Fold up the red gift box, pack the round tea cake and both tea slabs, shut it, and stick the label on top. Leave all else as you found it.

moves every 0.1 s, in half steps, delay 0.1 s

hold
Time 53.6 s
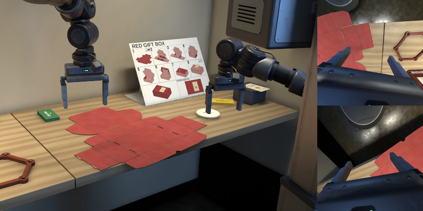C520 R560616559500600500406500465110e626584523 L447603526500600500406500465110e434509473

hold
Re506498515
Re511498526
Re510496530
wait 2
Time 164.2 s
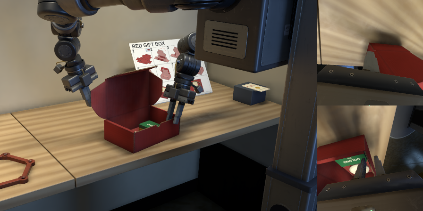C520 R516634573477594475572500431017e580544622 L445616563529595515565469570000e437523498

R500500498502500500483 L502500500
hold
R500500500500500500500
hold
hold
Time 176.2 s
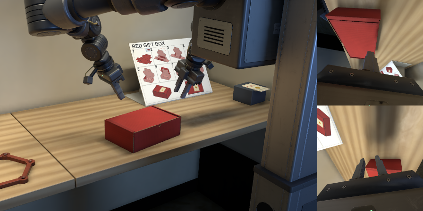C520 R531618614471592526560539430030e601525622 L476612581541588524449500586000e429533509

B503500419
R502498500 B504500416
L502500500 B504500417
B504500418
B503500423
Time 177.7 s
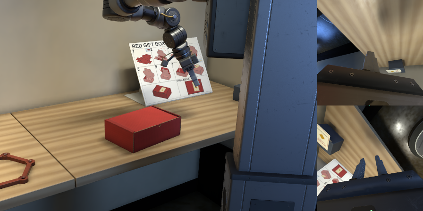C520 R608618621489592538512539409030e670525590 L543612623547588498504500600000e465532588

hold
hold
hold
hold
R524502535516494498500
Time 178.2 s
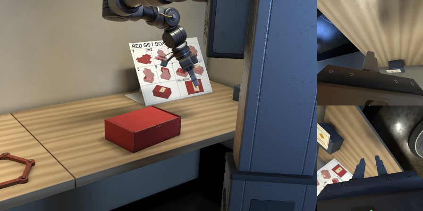C520 R608618621489592538512539409030e670525590 L543612623547588498504500600000e465532588

R547504573533490496500
R568508597543486495500e562512474
R568506599545484498500e560512471
R568504599547484498500e554518471
R564502599549486498500e546536468
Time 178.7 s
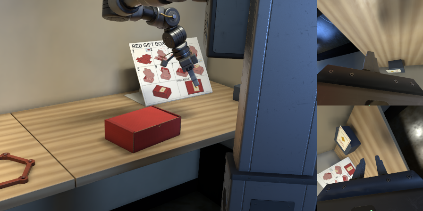C520 R621620642486577562523564426030e682528585 L544612623547588498504500600000e465532588

R560500600549486498500e539550465
R562500601548484500500e529564463
R562500601548482502500e512572467
R559498594548484502500e498576467
R539496561534490500500e493556477
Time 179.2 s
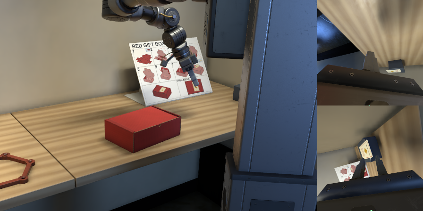C520 R635620666477549584530586458030e686541577 L543612623547588498504500600000e465532588

hold
hold
hold
R500500500
R495512507
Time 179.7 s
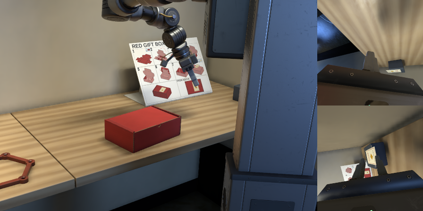C520 R637620669476543587531588465030e686545576 L543612623547588498504500600000e465532588

R486532518
R477548525
R474556529
R476544527
R479526526
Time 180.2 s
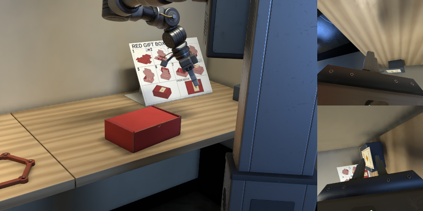C520 R632630675475543587531589465030e674555577 L543612623547588498504500600000e465532588

R479510524500500500500
R479504524
R482496518500500500490
R488482513
R493478507
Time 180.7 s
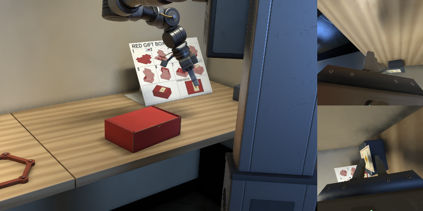C520 R628630679475542587531589465020e666557578 L543612623547588498504500600000e465532588

R500486502
R500494500
hold
R500498500500500500490
R500500500
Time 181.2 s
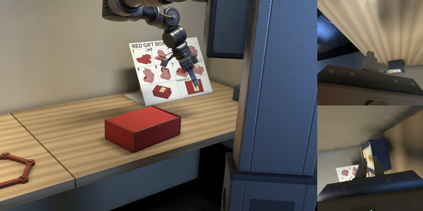C520 R627628680475543587531589465020e667555579 L543612623547588498504500600000e465532588

hold
hold
hold
R500500500500500500490
hold
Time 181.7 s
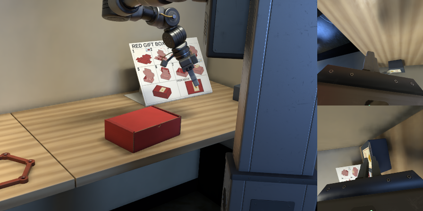C520 R627628680475543587531589465000e667555579 L543612623547588498504500600000e465532588

hold
hold
hold
hold
hold
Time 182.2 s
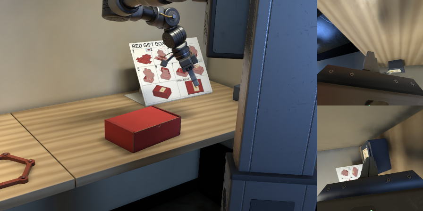C520 R627628680475543587531589465000e667555579 L543612623547588498504500600000e465532588

hold
R502500500
hold
hold
R504488499 L514498546502486502528
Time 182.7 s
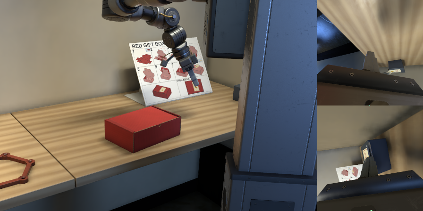C520 R627628680475543587531589465000e667555579 L543612623547588498504500600000e465532588

R504472497 L528496584503474504500
R509450491 L529494576501478504500
R514430486e563434510 L516498534
R518408482
R509402477500502500500 L496500498502498500500
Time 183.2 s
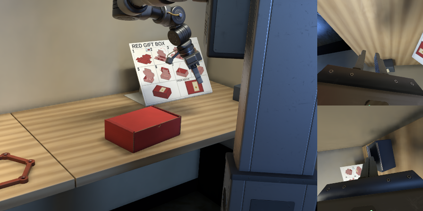C520 R630615678476543587531589465000e679544580 L548612635545589504492499600028e473532593

R472424466500516500500
R433454455500534500500 L500500500
R406474446498544500500e443516521
R400476443500548500500
R401476441500550500500
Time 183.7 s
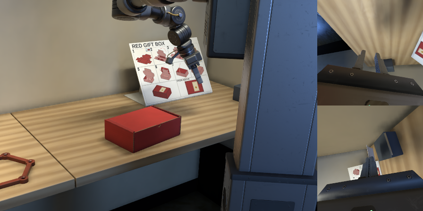C520 R617603667498543590521588459000e676541583 L547612635545589505491499600028e472532592

R405480442500548500500
R439486460500532500500
R472496480
hold
hold
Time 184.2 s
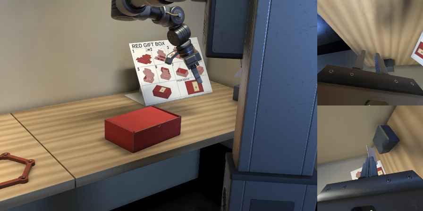C520 R604600659518543589512589455000e662548584 L547612635545589505491499600028e472532592

hold
B496500501
B486500503
B471500506
B456500508
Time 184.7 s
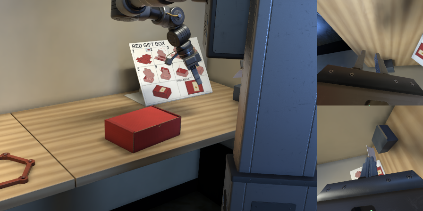C520 R602601655517543588512588454000e661548579 L546613631545589505490499600028e471532586

B446500510
B441499512
B439499513
B444499511
B454500507
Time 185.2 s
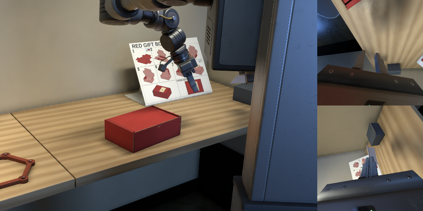C520 R594599625513542590514589456000e655548554 L538611598544589508486498599028e466532552

B467500506
B483500503
B495500507
B498500517
L497504506 B496500534
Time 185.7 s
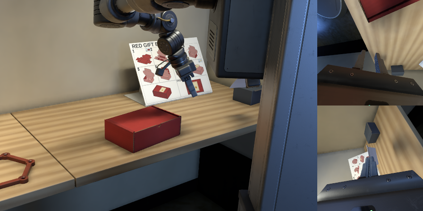C520 R590600617511543590515589456000e653548547 L535612589544589509483499599028e463532540

R494498499 B493500549
L493494491 B491500561
B490499570
R498498498 L496500498 B490499575
R500502502 B490499575
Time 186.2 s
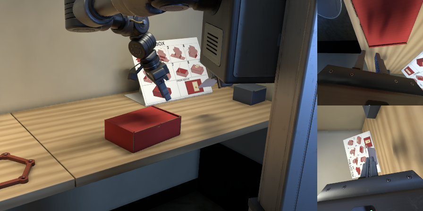C520 R551600611491543590524589460000e628548557 L504611572541589518462499593028e445532509

B491499571
B491499565
B492499557
B494500544
R504500502 L504500502 B496500528
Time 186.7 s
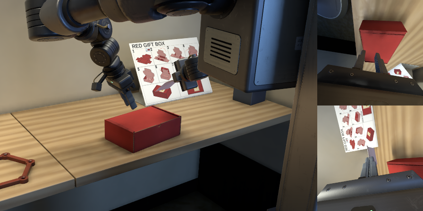C520 R515600598472543586532589467000e603548562 L478612549536589527443499582028e434532475

R505502505 B498500512
R507502505 L505500507
hold
hold
hold
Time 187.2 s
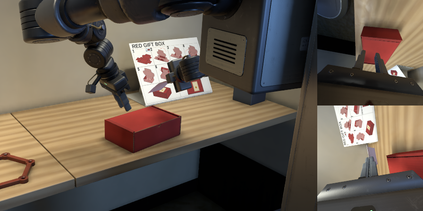C520 R513600597470543585533589467000e601548562 L476612547536589527441499581028e434532472

hold
hold
L502500500
hold
R500500500
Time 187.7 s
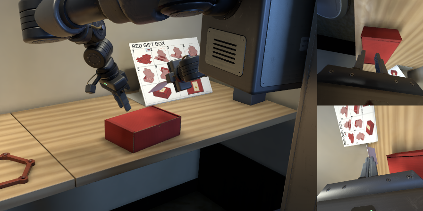C520 R513600597470543585533589467000e601548562 L476612547536589527441499581028e434532472

hold
R497500494 L497500510500498500500
R478508467 L486498561499482504500
R454516434 L476494608499468506500
R438522414 L480494596499472506500
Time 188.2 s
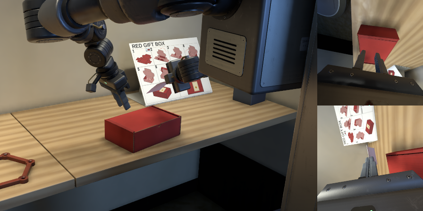C520 R509602591470543585533589467000e596549560 L474611557531590530433498575028e439532479

R437522411 L488498545
R437520407
R441518410
R461510439 L498498498
R485504476
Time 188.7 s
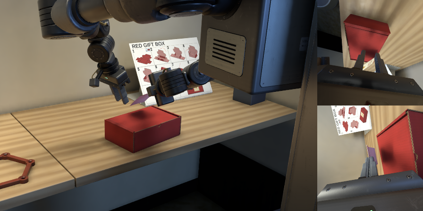C520 R495606571470543585533589468000e580554549 L472611562528590532429497571028e442531482

R500502500
hold
hold
R498526498
R499552496 L504502502
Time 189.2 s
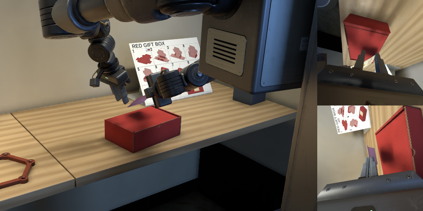C520 R495607571470543585533589467000e579555548 L473611563528591532429497571028e442531483

R503566492 L520512521
R509558491 L539524541
R514552488 L552532551
R516548488 L554536553
R514544488 L548544548
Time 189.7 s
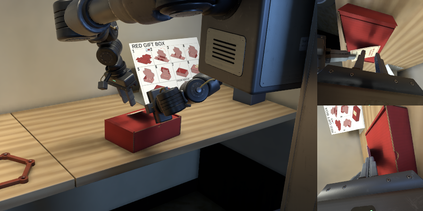C520 R497622569470543585533589467000e577560543 L481617572528591532429497571028e453535491

R509538491 L541550542
R505524495 L529556528
L516554516
L505546505
R500498498500500500510 L502530502
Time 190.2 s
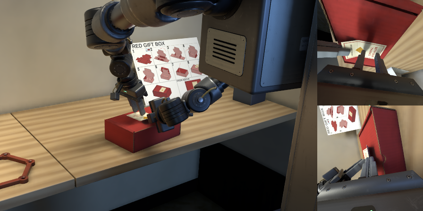C520 R498627567470543585533589467000e577562540 L487629578528591532429497571028e468541499

R500496498500500500509
R500494498500500500512 L498512500
R503496494
R507496495 L500506500
R516496484 L505494495
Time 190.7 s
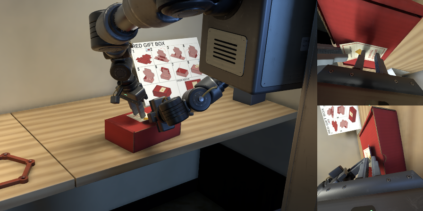C520 R498626566470543585533589467010e577562541 L487630578528590532429497571028e468541499

R530492474 L512482487
R542474467 L530478472
R551454464 L542482459e450502465
R553442464 L535502462e469508476
R550446468 L516516482
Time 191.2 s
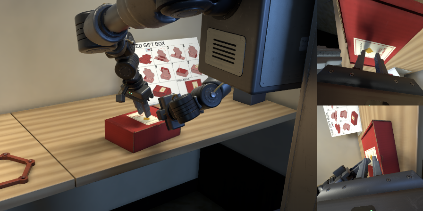C520 R508619559469543585533589467014e582557548 L494627571528591532429497571028e460542494

R535464480 L502524498
L500522502
L500514502
hold
hold
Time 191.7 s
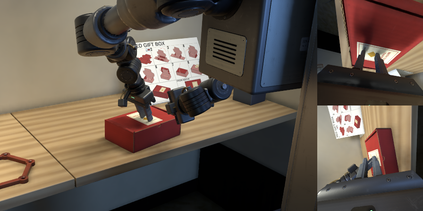C520 R512614556470543585533589467014e583554551 L494630571528590532429497571028e461543494

hold
L500508498
hold
hold
R498502502
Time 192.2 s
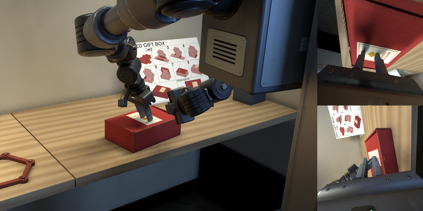C520 R512614556470543585533589467014e583554551 L494630571528590532429497571028e461543493

hold
hold
hold
R510482503500500500523 L498478498500500500503
R521466507500500500540 L493446493500500500517
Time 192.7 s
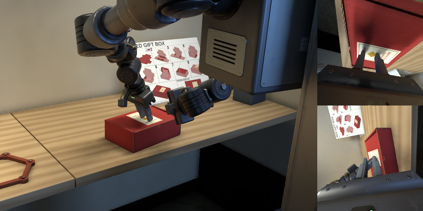C520 R513614556470543585533589467014e583554551 L494629571528590532429497571028e460543493

R529454510500500500540 L477406487
R530456506500500500540 L465386477500500500521
R520470503500502500529 L455376470
R508486501 L455384470498500500500e441430470
L468422480
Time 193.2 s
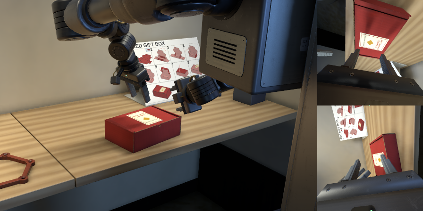C520 R518606558470543585533588467060e588549556 L486604566528590533429496570060e446530487

R500500502
L500496498
hold
hold
hold
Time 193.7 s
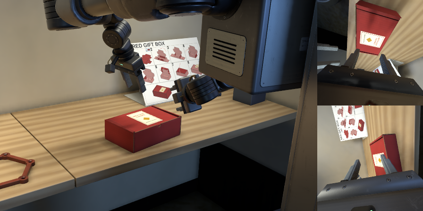C520 R518606558470543585533588467060e588549557 L484600565528591532429497570060e444527486

hold
R500500498 L498500500
hold
hold
hold
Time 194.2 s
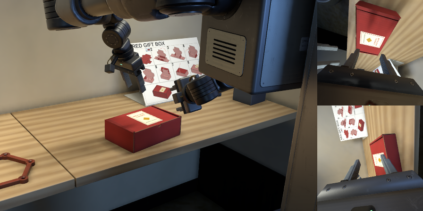C520 R518606558470543585533588467060e587549556 L484600565528591532429497570060e444527486

hold
hold
hold
hold
hold
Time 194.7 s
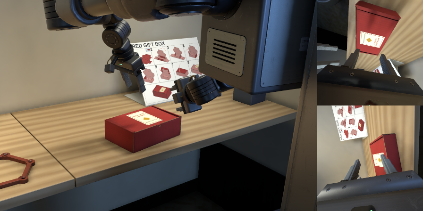C520 R518606558470543585533588467060e587549556 L484600565528591532429497570060e444527486

hold
hold
hold
hold
hold
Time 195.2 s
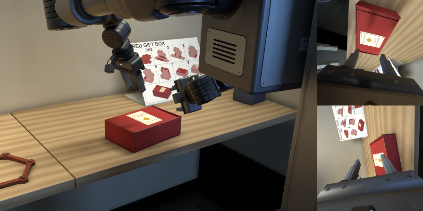C520 R518606558470543585533588467060e587549556 L484600565528591532429497570060e444527486

hold
hold
hold
hold
hold
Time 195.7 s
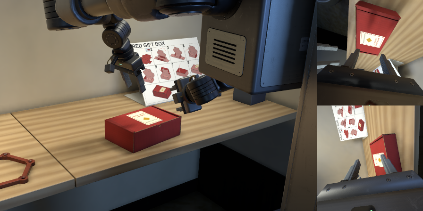C520 R518606558470543585533588467060e587549556 L484600565528591532429497570060e444527486

done
